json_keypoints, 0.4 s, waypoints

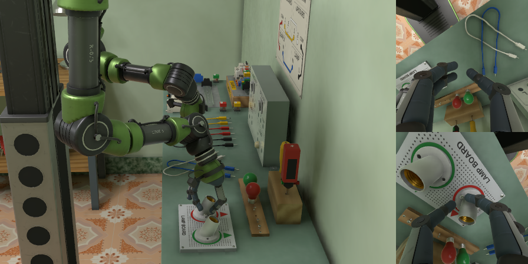R 346 -69 58, -4 7 -100, -77 63 7, 43, tips 0 -20 146, 12 13 147, -12 68 147. L 313 156 155, 0 0 -100, 58 81 0, 16, tips 0 17 145, 12 -16 147, -12 -16 147. Base. Camera 227 -1395 906, 6 91 -42, 100 -6 1
{"right": {"points": [350.5, -76.7, 177.6, 370.1, -88.9, 55.6, 321.2, -48.9, 60.2], "thumb": [0.0, -19.8, 145.5], "index": [11.5, 13.4, 147.0], "middle": [-11.5, 68.0, 147.3]}, "left": {"points": [313.4, 155.2, 275.3, 323.5, 170.3, 155.3, 302.8, 141.2, 155.3], "thumb": [0.0, 16.9, 145.4], "index": [11.5, -16.0, 146.5], "middle": [-11.5, -15.8, 146.6]}, "base": [0.0, 0.0, 0.000]}

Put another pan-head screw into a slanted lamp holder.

{"right": {"points": [409.6, -82.1, 239.8, 424.6, -93.5, 118.4, 384.3, -59.0, 121.8], "thumb": [0.0, -17.7, 145.5], "index": [11.5, 15.9, 146.8], "middle": [-11.5, 49.7, 146.9]}, "left": {"points": [312.8, 154.9, 275.5, 323.0, 170.1, 155.6, 302.1, 140.9, 155.5], "thumb": [0.0, 16.8, 145.2], "index": [11.5, -16.3, 146.7], "middle": [-11.5, -16.1, 146.7]}, "base": [-0.1, 0.0, 0.000]}
